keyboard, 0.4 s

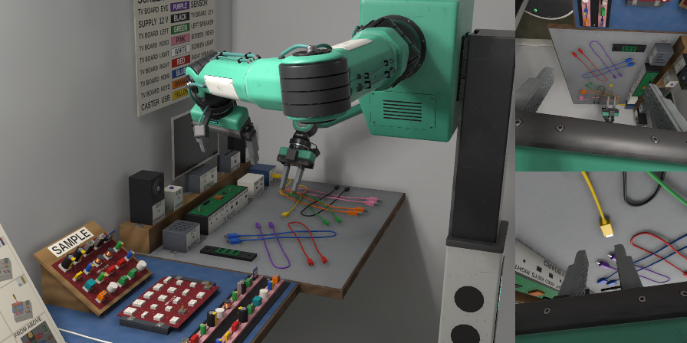R 105 719 2228, -25 87 -43, 86 0 -51, 33. L -56 414 1522, 16 86 48, -88 -9 46, 110. Base. Camera 803, 0 29 96, 100 -1 0

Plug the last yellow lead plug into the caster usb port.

R> a3 f16 s7 q1
